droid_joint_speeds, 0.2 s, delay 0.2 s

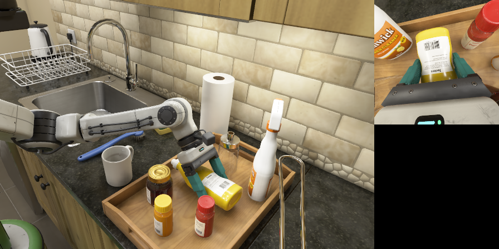R joints -120 45 74 95 112 73 38, 581 521 963, 64 0 -77, 0 -100 0, 77. Torso joints 557. Camera 855 100 1457, -57 64 -52, 73 68 3

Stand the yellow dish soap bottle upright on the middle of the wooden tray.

[0.00, 0.17, -0.33, 0.30, -0.26, 0.21, -0.92, 0.27, 0.000]
